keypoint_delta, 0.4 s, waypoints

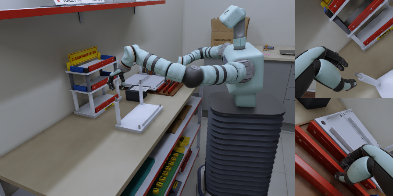R 135 594 1582, 0 100 0, -90 0 43, 7, tips 13 28 105, 18 48 105, 3 49 105. L -168 394 1034, -1 100 0, 95 1 -31, 32, tips 13 -17 105, 17 -61 105, 3 -62 106. Base. Camera 1507, -2 40 91, 100 5 0

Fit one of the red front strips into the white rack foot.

R498481496495500506508500500t501509497i499494498m500499500 L500500500496500501504500499t500500500i500500500m500499500 B500500500
